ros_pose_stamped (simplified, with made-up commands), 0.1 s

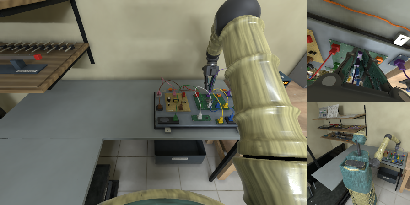R 779 -544 940, -41 10 -91, -21 -98 -1, 15. Base. Head -12 42. Camera 132 -19 1488, 72 -16 -67, -21 -98 0
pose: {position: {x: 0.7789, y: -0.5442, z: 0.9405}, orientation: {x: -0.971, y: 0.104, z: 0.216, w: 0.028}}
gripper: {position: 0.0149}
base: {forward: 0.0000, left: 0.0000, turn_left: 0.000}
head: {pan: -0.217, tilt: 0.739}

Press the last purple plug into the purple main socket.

pose: {position: {x: 0.7786, y: -0.5440, z: 0.9409}, orientation: {x: -0.971, y: 0.104, z: 0.216, w: 0.028}}
gripper: {position: 0.0000}
